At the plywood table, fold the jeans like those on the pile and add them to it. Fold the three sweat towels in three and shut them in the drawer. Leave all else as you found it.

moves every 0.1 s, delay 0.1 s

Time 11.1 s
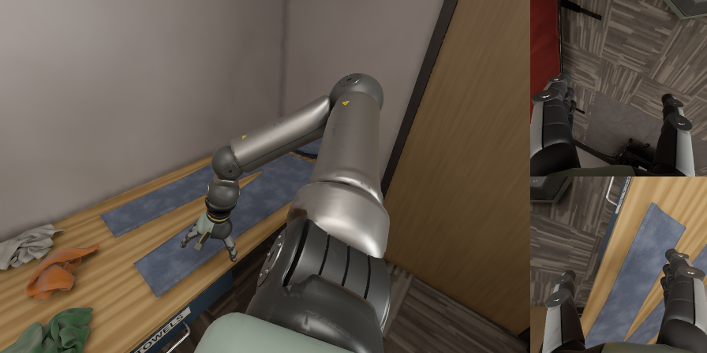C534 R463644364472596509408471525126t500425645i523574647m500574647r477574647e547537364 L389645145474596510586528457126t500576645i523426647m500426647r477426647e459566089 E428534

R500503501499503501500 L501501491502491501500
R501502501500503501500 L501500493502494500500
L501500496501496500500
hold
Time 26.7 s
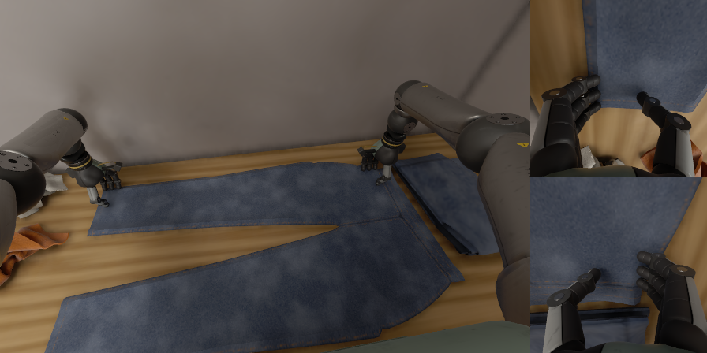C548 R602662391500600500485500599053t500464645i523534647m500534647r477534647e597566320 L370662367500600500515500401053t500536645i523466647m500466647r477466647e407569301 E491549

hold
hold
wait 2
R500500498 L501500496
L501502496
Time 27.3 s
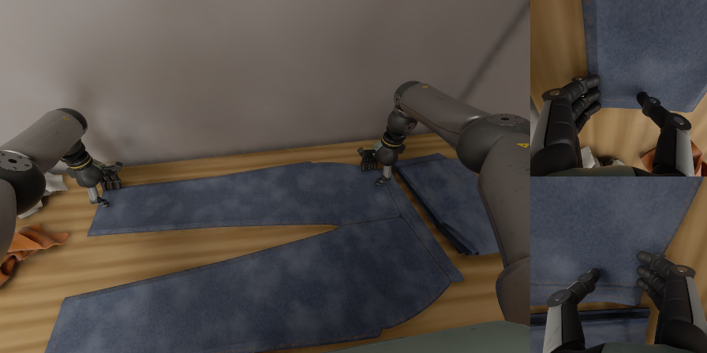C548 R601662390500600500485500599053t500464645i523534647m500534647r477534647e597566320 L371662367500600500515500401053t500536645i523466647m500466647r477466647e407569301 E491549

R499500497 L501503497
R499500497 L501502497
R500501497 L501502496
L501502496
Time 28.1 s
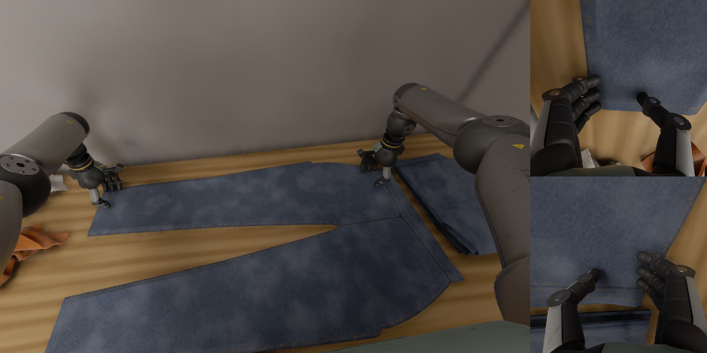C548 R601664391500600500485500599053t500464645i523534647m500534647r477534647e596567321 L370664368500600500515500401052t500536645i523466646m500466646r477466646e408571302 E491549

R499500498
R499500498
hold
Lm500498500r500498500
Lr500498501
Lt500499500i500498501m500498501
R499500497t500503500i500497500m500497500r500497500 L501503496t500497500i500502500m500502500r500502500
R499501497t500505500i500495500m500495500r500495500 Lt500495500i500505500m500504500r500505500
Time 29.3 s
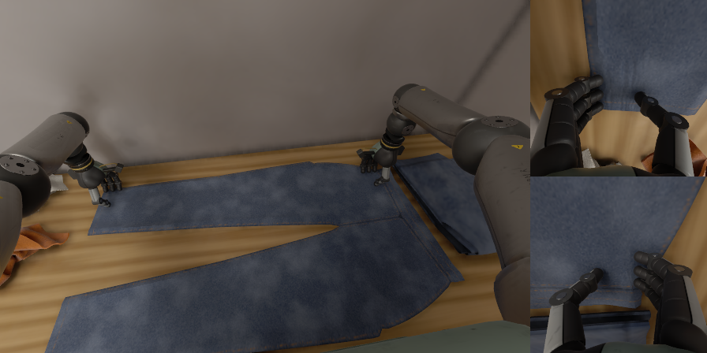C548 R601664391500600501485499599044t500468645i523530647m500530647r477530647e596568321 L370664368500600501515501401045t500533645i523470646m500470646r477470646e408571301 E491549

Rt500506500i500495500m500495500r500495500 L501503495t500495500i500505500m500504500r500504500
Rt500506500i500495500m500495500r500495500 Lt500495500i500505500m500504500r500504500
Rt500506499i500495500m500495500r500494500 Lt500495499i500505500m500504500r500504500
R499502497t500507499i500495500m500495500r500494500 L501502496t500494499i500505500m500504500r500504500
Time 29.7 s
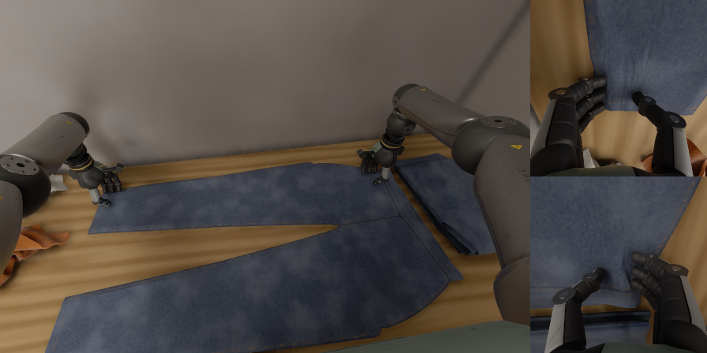C548 R601664391500600500485500599035t500472646i523525647m500525647r477524647e596568321 L370664368500600501515501401037t500529645i523475646m500474646r477474646e408571302 E491549

Rt500507499i500495500m500495500r500494500 Li500505500m500504500r500504500
R500501497i500495500m500495500r500494500 L501503496t500495500i500505500m500504500r500504500
Rt500506500i500495500m500495500r500494500 Lt500496500m500504500
Rt500506500i500495500m500495500r500494500 L501502495t500496500i500504500m500504500r500504500
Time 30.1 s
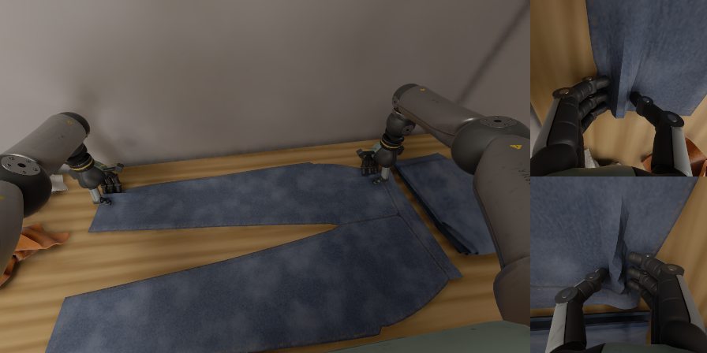C548 R601664391500600500484500599026t500476645i523521647m500520647r477518647e596568321 L370664368500600501515501401029t500525645i523479646m500478646r477478646e408571302 E491549

Rt500506500i500495500m500495500r500494500 Lt500495500i500504500m500504501r500503501
R500502497t500502499i500495500m500495500r500494500 Lt500495500i500504500m500504501r500503501
Ri500495500m500495500r500494500 Lt500495500i500504500m500504500r500504500
Ri500495500m500495500r500494500 L501503496t500495500i500505500m500505500r500505500
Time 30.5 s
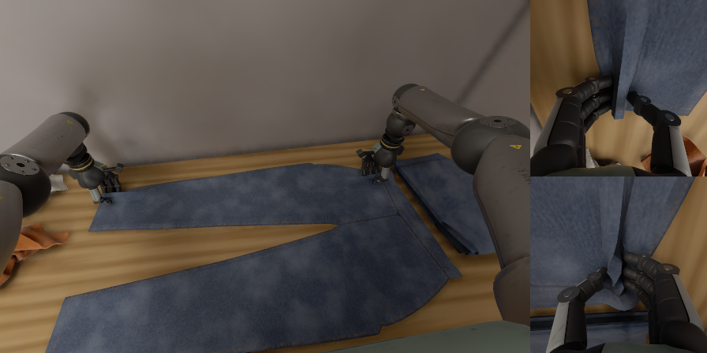C548 R601664391500600500484500599019t500477646i523516647m500514647r477513647e596568321 L370664368500600500515500401021t500521645i523483646m500482647r477481646e408571302 E491549

R501501497i500494500m500495500r500494499 Lt500495500m500505500
Ri500494500m500495500r500494499 Lt500494499i500505500m500505500r500504500
Ri500494500m500495500r500494500 Li500505500m500505500r500504500
R500502497i500494500m500495500r500494500 Lt500494500i500505500m500505500r500504501
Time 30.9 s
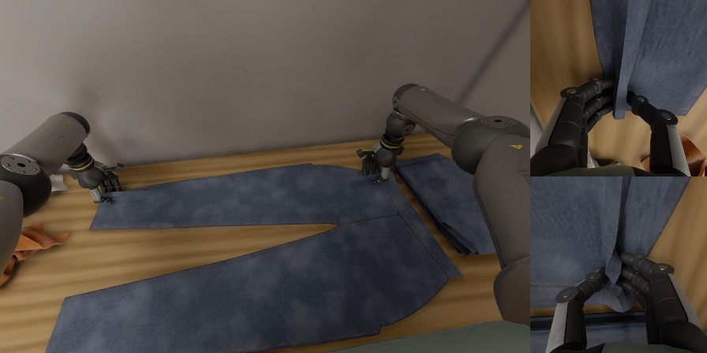C548 R601664391500600500484500599014t500477645i523511647m500509647r477507647e596568321 L371664368500600500515500401012t500518645i523487646m500487646r477486646e408571302 E491549

Ri500494500m500495500r500494500 L500502495i500505500m500505500r500504501
R501501497i500494500m500495500 Lt500495500i500505500m500505500r500504500
Ri500494500m500495500 L500503496t500494499i500505500m500505500r500505500
R501502497t500505499i500497499m500498499r500497499 Lt500498499i500505500m500506500r500505500
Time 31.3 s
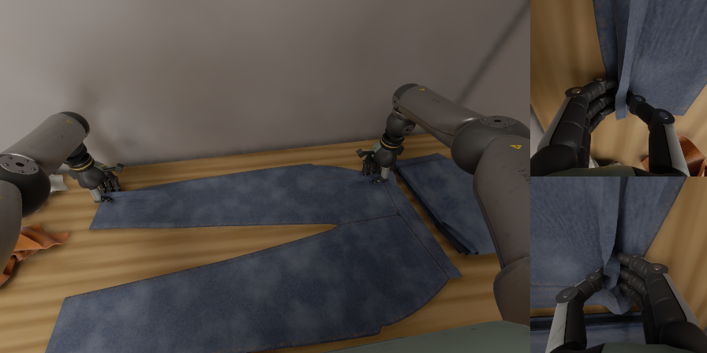C548 R601664391500600500484500599009t500476645i523505647m500503647r477502647e596568321 L371664368500600500515500401006t500515646i523492647m500491647r477491646e408571302 E491549

Rt500519493i500491495m500492496r500490495 Li500506500m500506500r500505500
Rt500530486i500485492m500486493r500485492 Li500506499m500502499r500505500
Rt500534482i500483491m500484491r500483490 Li500506499r500505500
Rr500487492 L500503495t500488495i500506497m500507497r500504498
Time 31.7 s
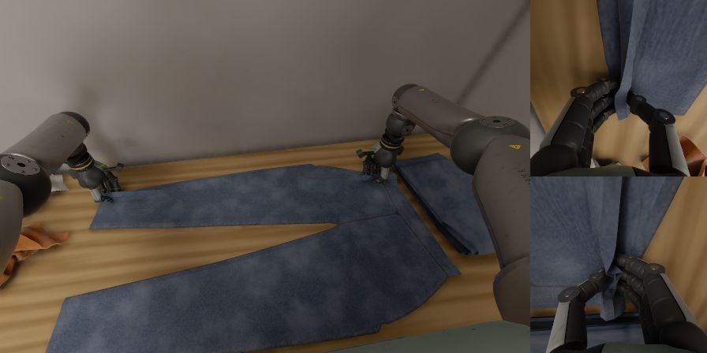C548 R601664391500600500484500599002t500482644i523498644m500502646r477495644e595568321 L371664368500600500515500401004t500516646i523496647m500494647r477496647e408571302 E491549

Rm500483491 Lt500476488i500511494m500514494r500509494
Lt500466480i500516491m500519491r500515491
Rr500491495 Lt500466479i500516491m500520490
L500502496t500468480r500510495
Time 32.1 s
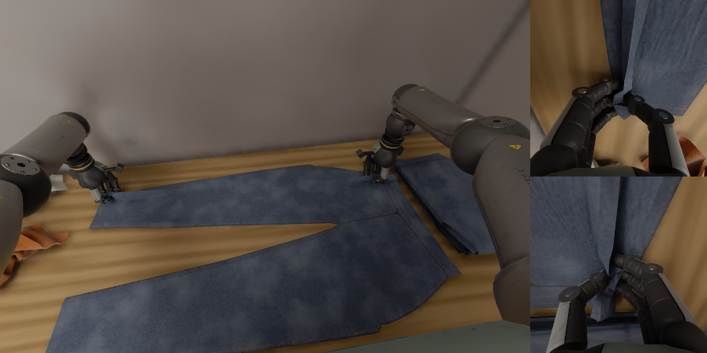C548 R601664391500600500485500599002t500483643i523497644m500502646r477492642e595568321 L371664368500600500515500401001t500513645i523500645m500494647r477504642e408571302 E491549

hold
R501500497 L499501496
R502497496501500500500 L499497494501500501500
R502492494502500500500 L500492491502500501500
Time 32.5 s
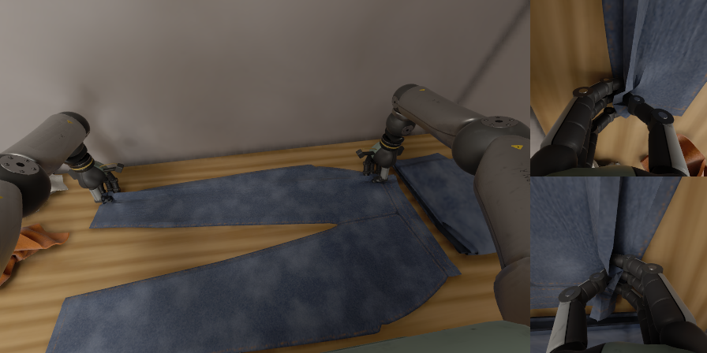C548 R601664390500600500485500599002t500483643i523497644m500503646r477492643e596568321 L371664367500600500515500401001t500512645i523501645m500494647r477506641e408571302 E491549

R502486491503500500500 L500485488503500501500r500505497
R503482488504500501500 L500478487504501501500i500512493
R503481486504501501500 L500476485504501501500
R504483486504501501500m500480490 L501479485504500501500
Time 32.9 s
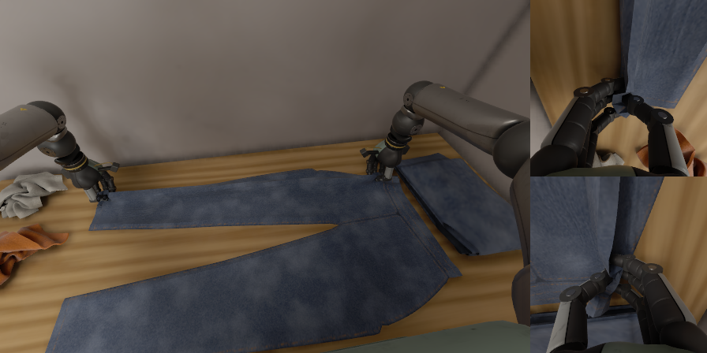C548 R602659387499600505485495599001t500485643i523497644m500504647r477491642e608564314 L372657364499600505515505401001t500512644i523503644m500493647r477507641e392562293 E491549

R504487487506500501500 L501481485505500501500e471485474
R503489488507500501500 L501482484507500501500e470485469
R503490487507500501500t500526485 L501482483508500501500e472489467
R503489488507500501500r500494496 L500483482507500500500e477495469
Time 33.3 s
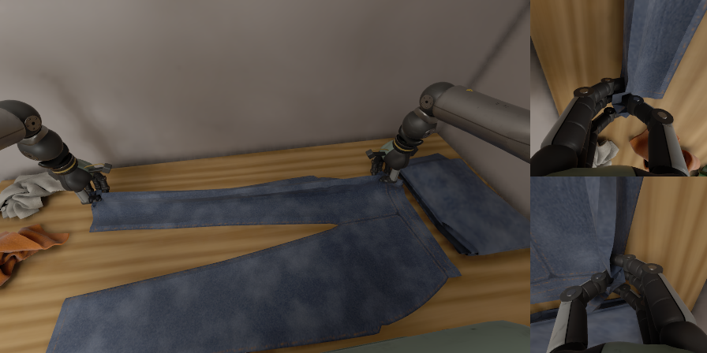C548 R602654383498599514485486598001t500486642i523497644m500505647r477489642e621562305 L372650358497599514514514402001t500511644i523503644m500493647r477507641e377555279 E491549

R504490487507500501500 L501483482507500500500e481498470
R503490488507500501500 L501483482507500501500e482495469
R503490487507500501500 L501483483507500501500
R504489487507500501500 L501484482507500501500
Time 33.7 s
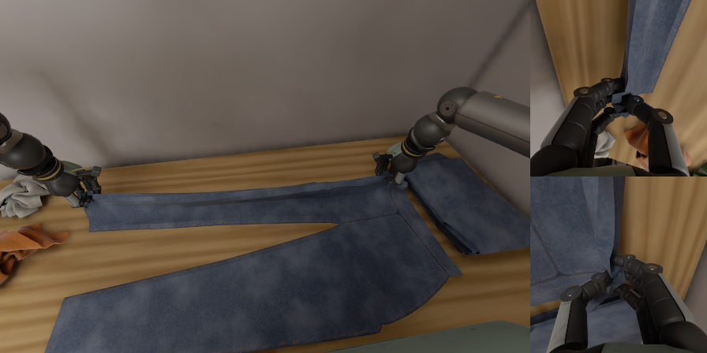C548 R603648378497597525486475596001t500487642i523497644m500505647r477489642e630560295 L374642351496597524514525404001t500511644i523503644m500493647r477507641e368551265 E491549

R504489487507500501500 L501484482507500501500
R503490487506500501500 L501485483506500501500
R503491489506500501500 L501487485505500501500
R503493492505500501500 L500489488505500500500
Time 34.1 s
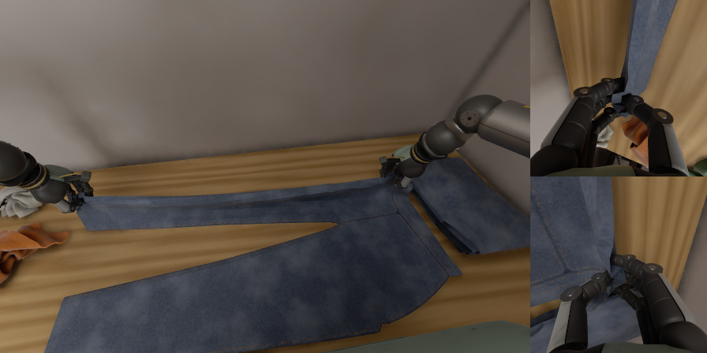C548 R604644374495594534486466593001t500487642i523497644m500505647r477489641e637559285 L375636345494594534514534407001t500511644i523503644m500493647r477507641e362550252 E491549

R503495494503500501500 L499491491504500500500
R502496495502500501500e503495494 L499493494
L499496497501500500500
hold
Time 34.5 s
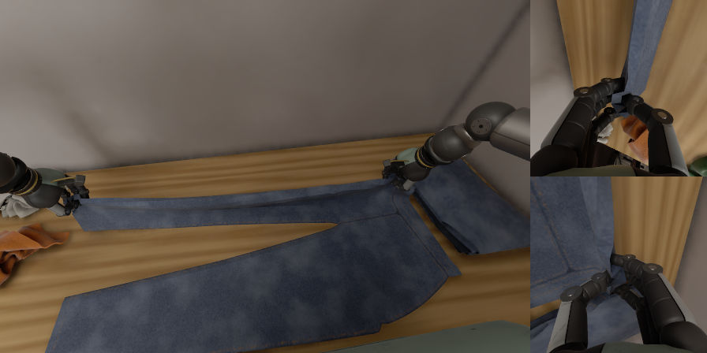C548 R604643371494592538487461591001t500487642i523497644m500505648r477489641e640559279 L375634342494592538514538409001t500511644i523503644m500492647r477507641e360551245 E491549

Rm500478489
hold
hold
hold
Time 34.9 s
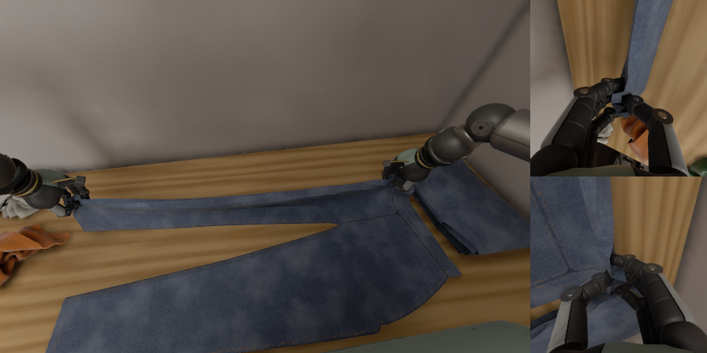C548 R604643371494592538487461591001t500487642i523497644m500505648r477489641e640559279 L375634342494592538514538409001t500511644i523503644m500492647r477507641e360551245 E491549

hold
hold
hold
hold
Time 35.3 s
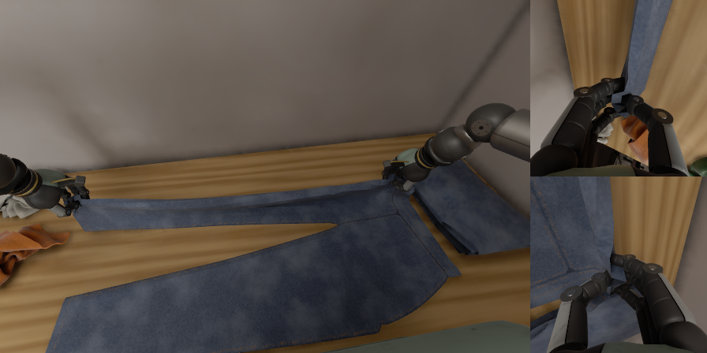C548 R604643371494592538487461591001t500487642i523497644m500505648r477489641e640559279 L375634342494592538514538409001t500511644i523503644m500492647r477507641e360551245 E491549

hold
hold
hold
hold
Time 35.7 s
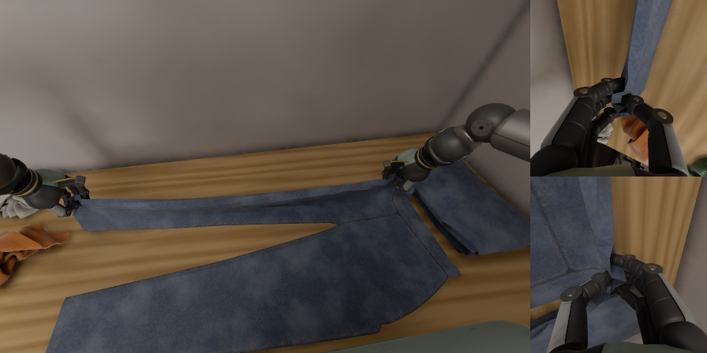C548 R604643371494592538487461591001t500487642i523497644m500505648r477489641e640559279 L375634342494592538514538409001t500511644i523503644m500492647r477507641e360551245 E491549

hold
B498500500
B489500500
B474500500
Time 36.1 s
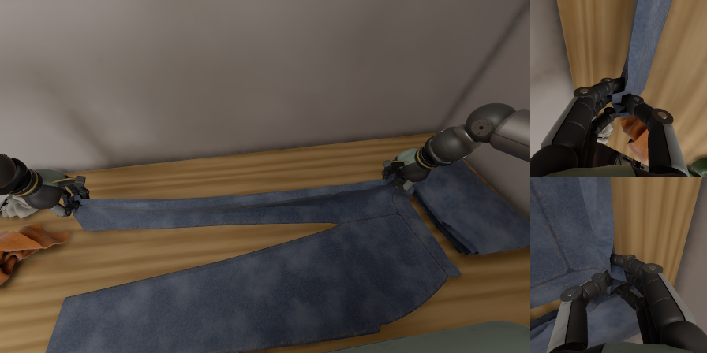C548 R604644371494592538487462591001t500487642i523497644m500505648r477489641e640559278 L375634341494592538514538409001t500511644i523503644m500492647r477507641e360551244 E491549

B460500500
B450500501
Ri500488493 B444500501
B443500501
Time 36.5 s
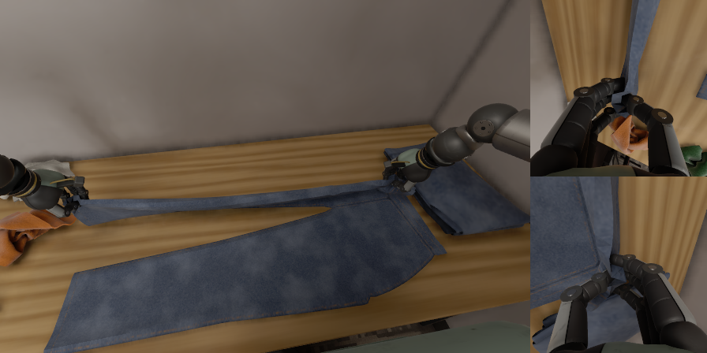C548 R604643371494592538487461591001t500487642i523497644m500505648r477489641e640559281 L375633341494592538514539409001t500511644i523503644m500492647r477507641e359551247 E491549

B447500500
B455500500
B467500500
B480500501
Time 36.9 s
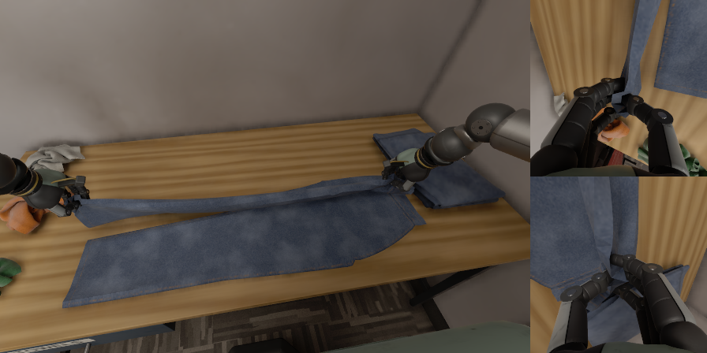C548 R604643372494592539487461591001t500487642i523497644m500505648r477489641e639559282 L375633343494592538514539409001t500511644i523503644m500492647r477507641e359551248 E491549

hold
hold
L498500501
hold
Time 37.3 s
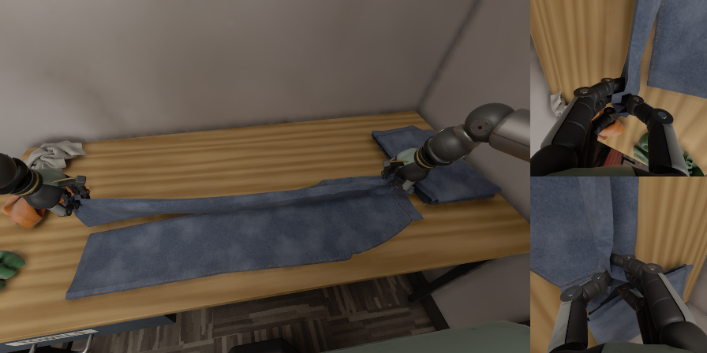C548 R604644372494592538487462591001t500487642i523497644m500505648r477489641e640559279 L375634342494592538514538409001t500511644i523503644m500492647r477507641e360551245 E491549

hold
hold
hold
hold
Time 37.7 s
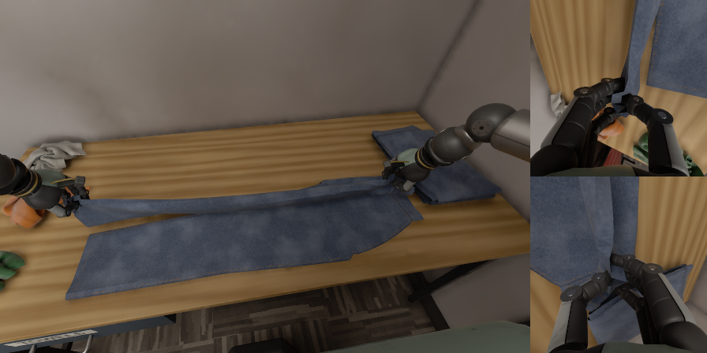C548 R604643371494592538487461591001t500487642i523497644m500505648r477489641e640559279 L375634342494592538514539409001t500511644i523503644m500492647r477507641e360551245 E491549

R500500500 L500500500
E502502
R501498498 E512516
E527536
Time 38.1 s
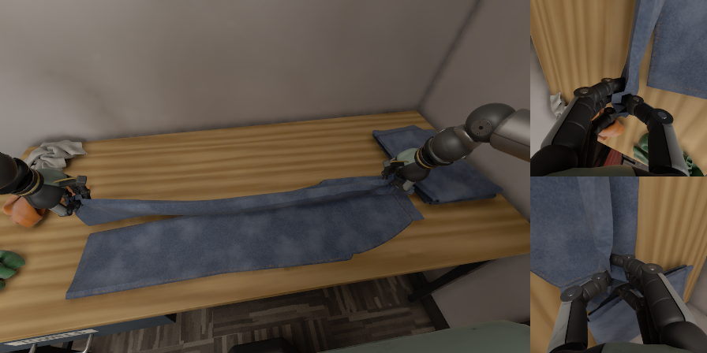C549 R604643371494592538487461591001t500487642i523496644m500505648r477489641e640559278 L376634342494592538513538409001t500511644i523503644m500492647r477507641e360551245 E492549

E536548
E531541
hold
hold
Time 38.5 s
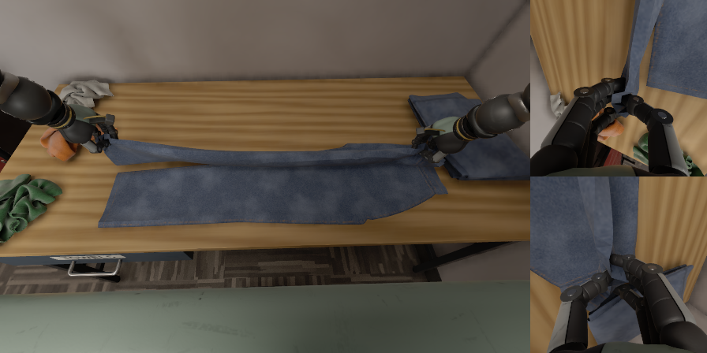C559 R622640358499592539499461592001t500487642i523496644m500505648r477489641e645555262 L392631360499592538501538408001t500511644i523503644m500492647r477507641e363548266 E499559

hold
hold
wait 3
R502500498 L499500495
R502502497501500500500 L499503490501500500500
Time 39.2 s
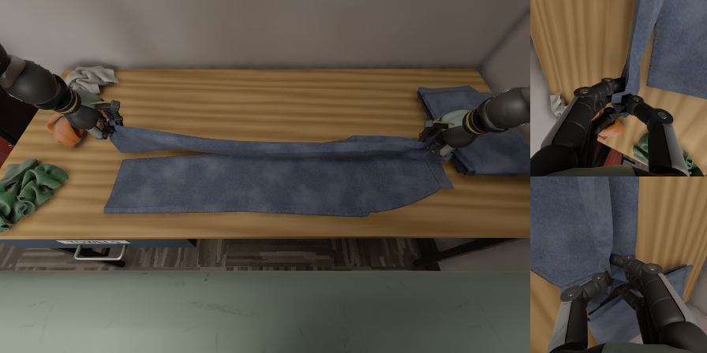C560 R624640357500592539501461592001t500487642i523496644m500505648r477489641e646555260 L394630362500592538500538408001t500511644i523503644m500492647r477507641e364547269 E500560

R502504495 L499506485
R502505494502500500500 L499507482502500500500
R502505494 L499509481
R503506493502500500500 L499509480502500500500
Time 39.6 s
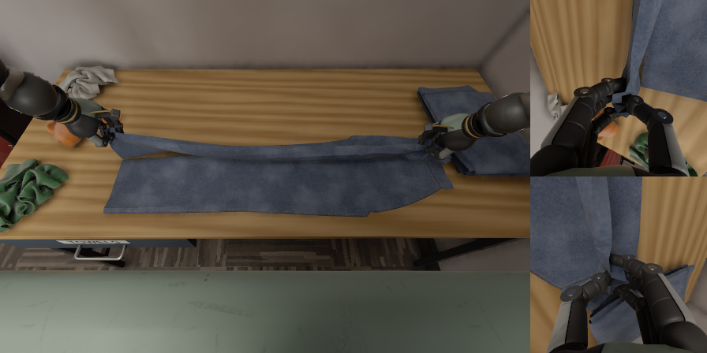C560 R624642356500592540501460592001t500487642i523496644m500505648r477489641e646555258 L394633357500592540500540408001t500511644i523503644m500492647r477507641e362549264 E500560

R503506494 L499509481
R502506495502500499500 L499510480501500500500
R502506495 L499511481502500500500
R502506494501500500500 L499511481
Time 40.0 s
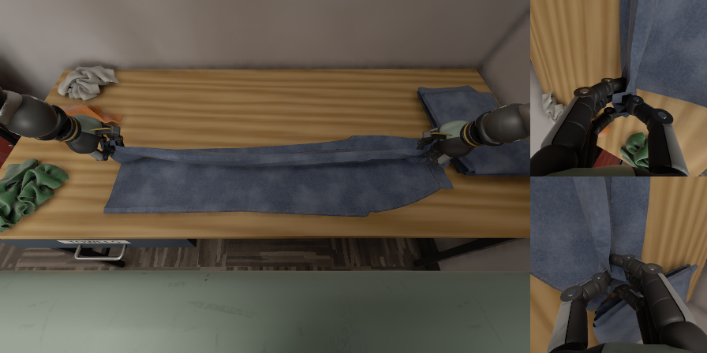C560 R624645354500591542500458591001t500487642i523496644m500505648r477489641e647556255 L394637349500591542500542409001t500511644i523503644m500492647r477507641e360551256 E500560

R503506494501500500500 L499511481
R503506495 L500511482501500500500
R502507496 L499512482
R502507496 L499512482
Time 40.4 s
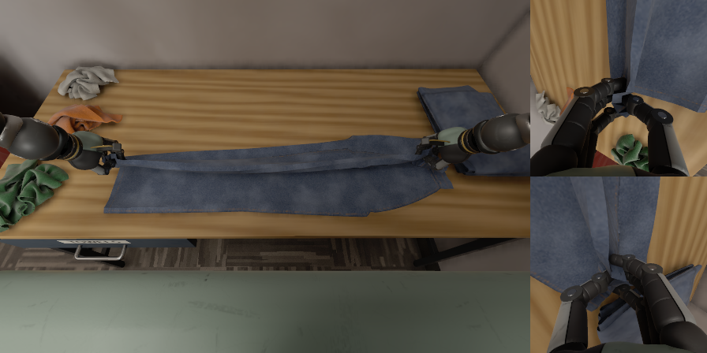C560 R625648352500590543500457590001t500487642i523496644m500505648r477489641e647556254 L395643342500590543500543410001t500511644i523503644m500492647r477507641e358553250 E500560

R502507495 L499512483
R502507495 L499512483
R502507496 L500513483
R502506496 L500513483
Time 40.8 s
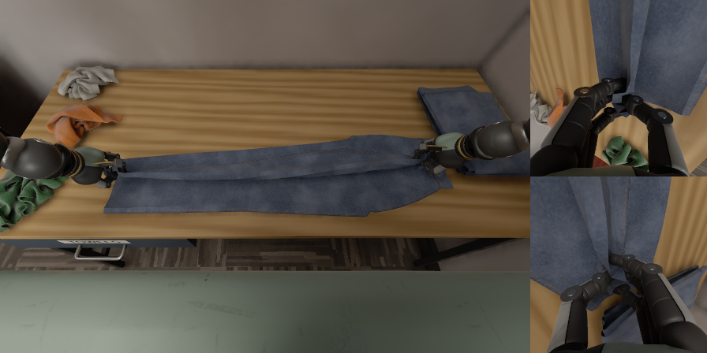C560 R625651350500590543500457590001t500487642i523496644m500505648r477489641e648557253 L395648335500590544500544410001t500511644i523503644m500492647r477507641e358554244 E500560

R502506496 L499512484
R502505496 L499509487
R502503497 L499507489
R501502498 L499505492
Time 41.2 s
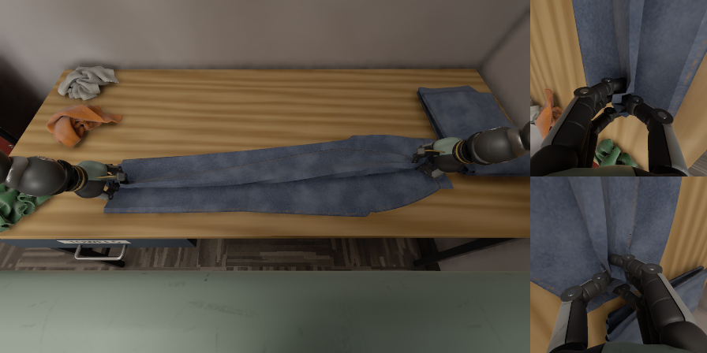C560 R625654349500590543500457590001t500487642i523496644m500505648r477489641e648557253 L395654329500590544500544410001t500511644i523503644m500492647r477507641e358554241 E500560

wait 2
R502500499
hold
Rt500525486i500490494m500478489r500496497 Lt500471481i500510494m500521490
R501500499499500500500t500513493i500502499m500491494r500508502 L499499499499500500500t500484490i500498499m500509495r500492502
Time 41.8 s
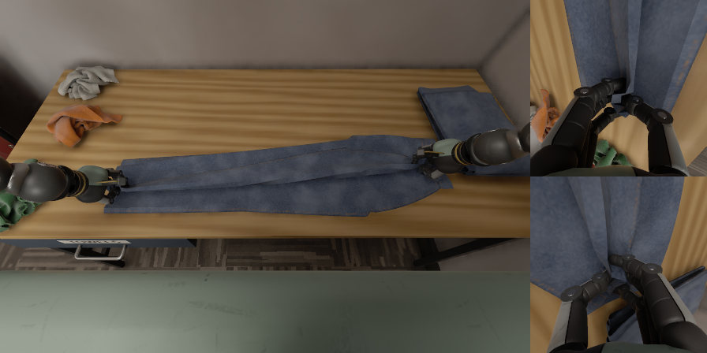C560 R625655349500590544500456590001t500487642i523496644m500506648r477489641e648557253 L395655327500590544500544410001t500511644i523503644m500492647r477507641e357555240 E500560

R501500499497500500500t500490501i500526504m500516500r500529506 L498499499497500500500t500510500i500481503m500485500r500472506
R501499500496500500500t500472502i500540503m500528499r500549505 L499500500495500500500t500530502i500459503m500470500r500457506
R501499500495500500500t500467503i500537502m500534499r500543503 L500500502494500500500t500535502i500462502m500470500r500463503
R500499500494500500500t500468501m500525499r500527500 L500499502494500500500m500477499r500476500
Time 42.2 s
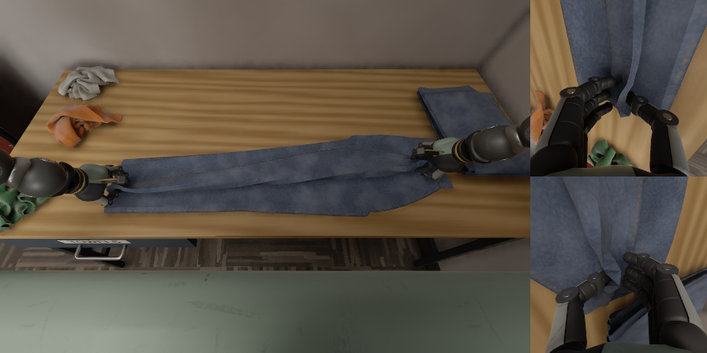C560 R625655349500592539500461592030t500475644i523523647m500523647r477521647e647558255 L395655327500592539500539408032t500524645i523478647m500474647r477477647e358555242 E500560

R500499500494500500500t500476499i500513499m500513499r500513499 L500499502494500500500t500514499i500488499m500490499r500487499
R500499499494499499500t500484499i500506500 L500499501494500500500t500505500
R501499499494500499500t500499500i500503500m500501500 L500499501494500500500t500501500r500497500
R500499500494500500500t500507501r500501500 L500499501494500500500
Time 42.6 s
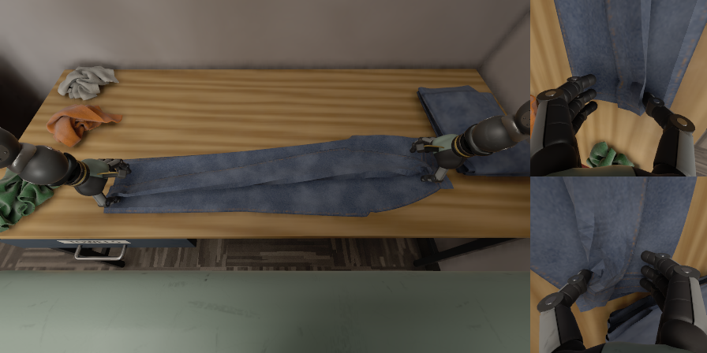C560 R626655349500595531500469595075t500448644i523541647m500541647r477540646e646558260 L395655328500595530500530405066t500543645i523459647m500459647r477459647e358554248 E500560

R500499500494500500500t500509501 L499499501494500500500
R500499500494500500500 L500499501494500500500
R500499499494500500500 L500499502494500500500
R500499500495500500500 L500499501495500500500e504497517
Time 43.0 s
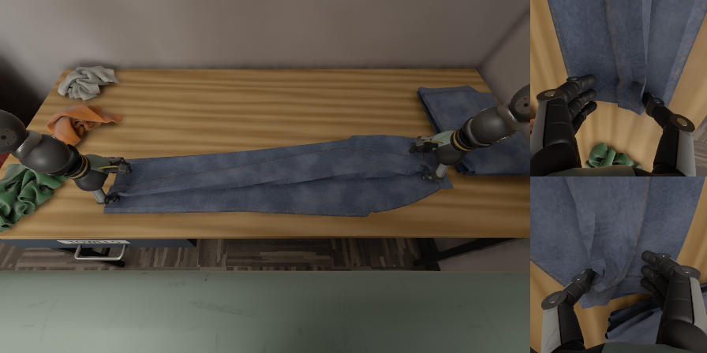C560 R626655349500598522500478598068t500456645i523541647m500541647r477541646e644559265 L395655328501598521500521402066t500543645i523459647m500459647r477459647e359554254 E500560

R500498500495500500500 L500499500496500500500e504496514
L500499500497500501500
R500499499498500499500 L500500500497500500500
hold
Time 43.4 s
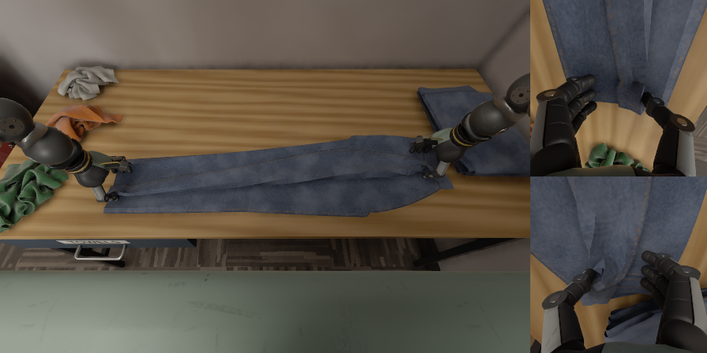C560 R626655349500599516500484599067t500457645i523541647m500541647r477541646e642559269 L395655329500599516500516401066t500543645i523459647m500459647r477459647e361553259 E500560

hold
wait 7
R500499500 L500500500
L500500501
R500499500
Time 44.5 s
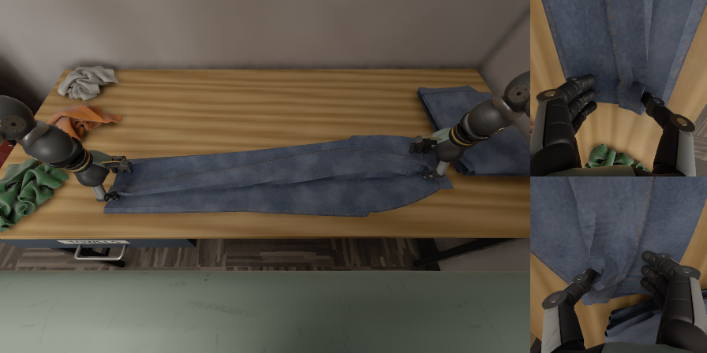C560 R626655349501599515500485599067t500457645i523541647m500541647r477541646e642559270 L395655329501599515500515401066t500543645i523459647m500459647r477459647e361553261 E500560

hold
hold
R500499499498500500500t500499500i500502500m500502500r500502500 L500499498498500500500t500502500i500498500m500498500r500498500
R499498499495500500500t500495500i500506500m500505500r500506500 L500498497496500501500t500505500i500495500m500495500r500495500
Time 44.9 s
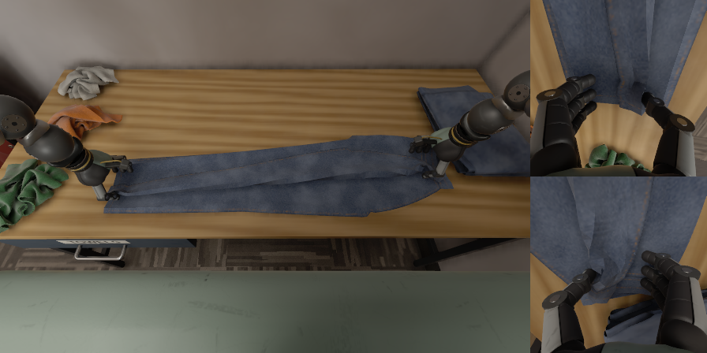C560 R626655349501599515500485599067t500457645i523541647m500541647r477541646e642559271 L395655329501599514500514401066t500543645i523459647m500459647r477459647e361553261 E500560

R496498500492500500500t500492500i500509500m500509500r500509500 L500498498493500501500t500509500i500491500m500491500r500491500
R495498501490500500500t500489500i500511500m500511500r500511500 L500498497490500500500t500511500i500489500m500489500r500489500
R496498500490500500500t500488500i500511500m500512500r500512500e485497528 L500498497489500500500t500512500i500488500m500488500r500488500
R495498499490500500500i500508500e484494527 L500498496490500500500t500509500
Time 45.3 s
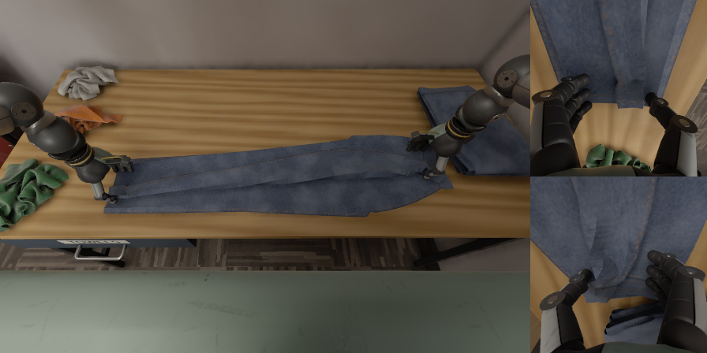C560 R624655349500600502500498600085t500449645i523551647m500551647r477551647e638559278 L395655328500600502500502400084t500552645i523449647m500449647r477449647e363553267 E500560

R495497499489500500500t500494500e480494530 L500498496490500500500
R495497498489500500500e479495529 L500498495489500501500
R495497499489500500500e476493530 L501498496489500501500e512495526
R496498499489500500500e474494530 L501499496490500500500e513493525
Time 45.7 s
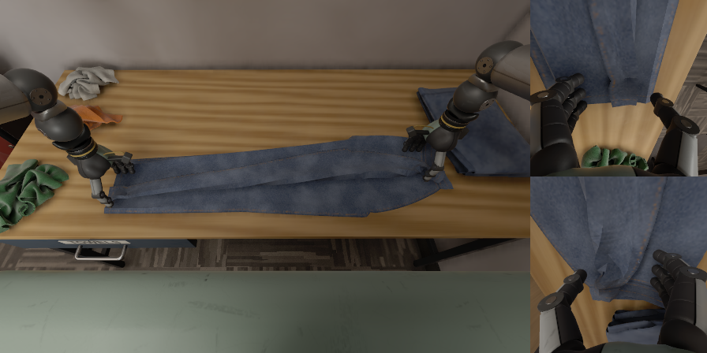C560 R622654348500599486500514599097t500442645i523557647m500557647r477557647e631557289 L395654326500599486500486401097t500558645i523443647m500443647r477443647e367551276 E500560

R496497500491500500500e475496527 L500497497491500500500e513492522
R497498499493501500500e478498522 L500498496492500500500
R498498499494500500500 L500498497494500500500
R499498499496500500500 L500499497496500500500e509495512
